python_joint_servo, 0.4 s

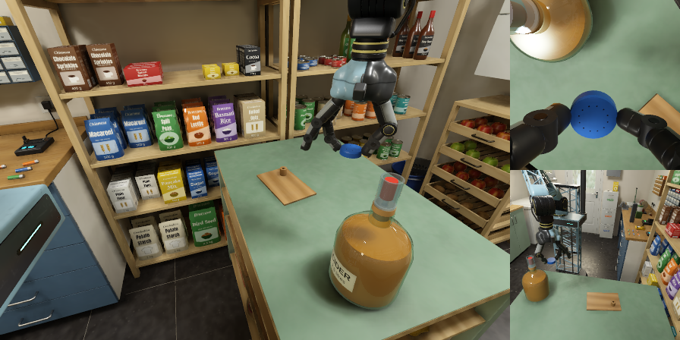R joints 6 44 41 87 -31 61 -98, 759 262 313, 1 1 -100, -76 64 0, 42, tips 0 -35 176, 30 94 176, 0 30 178, -30 95 176. Torso joints 600. Camera 450 -172 550, 17 84 -52, 98 -22 -3
arm.servo_j([0.097, 0.761, 0.709, 1.511, -0.536, 1.058, -1.705])
arm.gripper.move(0.042)
arm.move_thumb(0.000, -0.035, 0.176)
arm.move_index(0.030, 0.094, 0.176)
arm.move_middle(0.000, 0.030, 0.178)
arm.move_ring(-0.030, 0.095, 0.176)
torso.move(0.600)

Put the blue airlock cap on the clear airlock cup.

arm.servo_j([0.239, 0.684, 0.738, 1.529, -0.487, 1.117, -1.838])
arm.gripper.move(0.027)
arm.move_thumb(0.000, -0.029, 0.174)
arm.move_middle(0.000, 0.021, 0.176)
